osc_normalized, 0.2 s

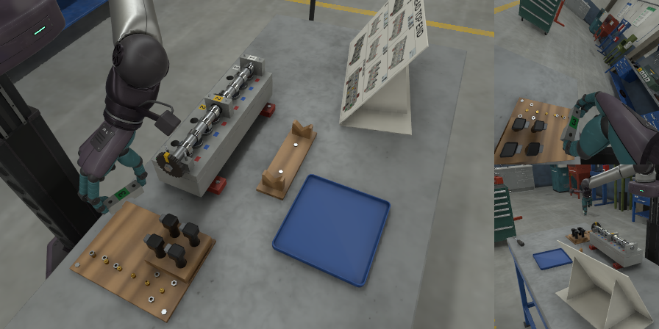R 490 -110 1063, 0 0 -100, -38 -92 0, 57, tips 15 11 124, 23 88 125, 6 78 125, -10 43 56, -22 42 51. Base. Camera 879 -331 1568, -33 56 -76, 89 45 -5

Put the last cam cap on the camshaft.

[-0.008, 0.046, 0.005, 0.003, 0.004, 0.229, 0.12, 0.000, 0.000, 0.000, 0.000, 0.000, 0.000, 0.000, 0.000, 0.000, 0.000, 0.000, 0.000, 0.000, 0.000, 0.000, 0.000, 0.000, 0.000]
